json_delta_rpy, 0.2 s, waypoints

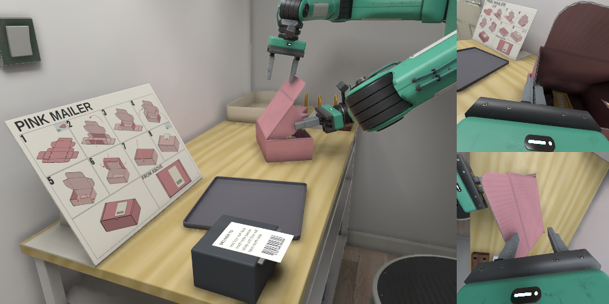R 639 -54 242, 18 4 -98, 95 27 18, 62. L 575 53 114, 94 29 -20, 30 -95 4, 2. Base. Camera 544 1101 407, 22 -91 -34, -97 -22 -4

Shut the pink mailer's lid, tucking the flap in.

{"right": {"position": {"x": -13.6, "y": -3.7, "z": -57.7}, "rotation": {"roll": -4.7, "pitch": 17.4, "yaw": -1.0}}, "left": {"position": {"x": 0.7, "y": -0.5, "z": -1.2}, "rotation": {"roll": -0.1, "pitch": 0.4, "yaw": 0.0}, "grip": 0.00}, "base": {"forward": -0.1, "left": -0.6, "turn_left": 0.0}}
